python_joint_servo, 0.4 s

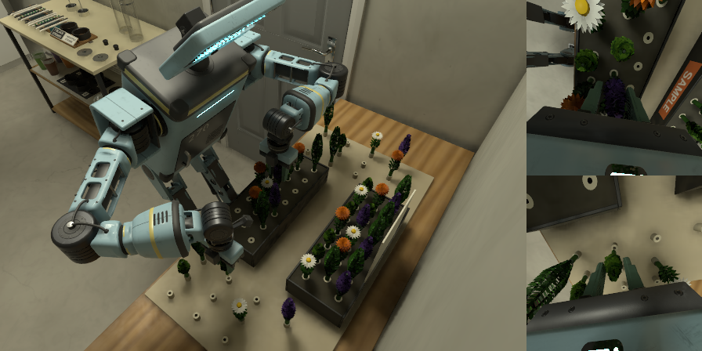R joints 106 63 -83 113 -93 92 -41, 452 -321 123, 0 0 -100, 100 1 0, 32. L joints 114 16 -85 110 92 -95 4, 393 9 165, 1 1 -100, 100 0 1, 41. Torso joints 430. Base. Camera 827 -622 1014, -41 52 -75, 79 61 -1
right.servo_j([1.852, 1.104, -1.442, 1.977, -1.622, 1.602, -0.709])
right.gripper.move(0.032)
left.servo_j([1.992, 0.281, -1.485, 1.924, 1.597, -1.657, 0.076])
left.gripper.move(0.041)
torso.move(0.430)
base.move(0.000, 0.000, 0.000)

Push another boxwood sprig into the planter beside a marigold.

right.servo_j([1.963, 1.061, -1.424, 2.097, -1.518, 1.686, -0.540])
right.gripper.move(0.030)
left.servo_j([1.997, 0.281, -1.479, 1.925, 1.606, -1.662, 0.078])
left.gripper.move(0.051)
torso.move(0.429)
